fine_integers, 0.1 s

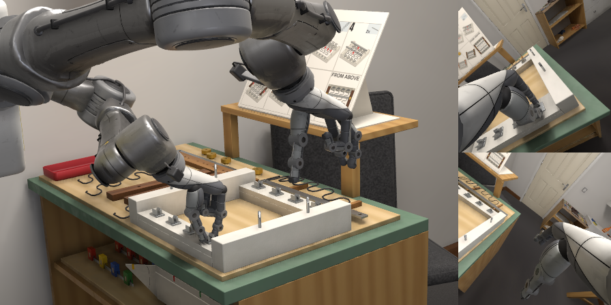R 505 -396 236, 0 0 -100, 100 -1 0, 104, tips 9 -10 133, 26 112 135, 7 113 135, -11 43 72. L 451 -141 61, 4 0 -100, -100 -1 -4, 2, tips 16 -37 134, 17 -62 136, 7 -49 67, -11 -46 60. Base. Camera -300 -1278 592, 56 79 -26, 81 -59 -5
50456,-39617,23580,-22293,-22127,-6,10370,875,-1008,13302,2586,11219,13494,651,11268,13534,-1104,4312,7161,45126,-14062,6111,-22166,21909,-412,229,1628,-3673,13407,1724,-6157,13558,713,-4887,6747,-1082,-4618,6016,0,0,0

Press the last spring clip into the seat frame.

50466,-39612,23536,-22296,-22131,4,10370,877,-993,13308,2590,11223,13492,655,11266,13535,-1078,4308,7225,45087,-13996,6128,-22169,21912,-380,246,1630,-3584,13403,1724,-6257,13558,709,-4884,6729,-1077,-4542,6076,7,12,4
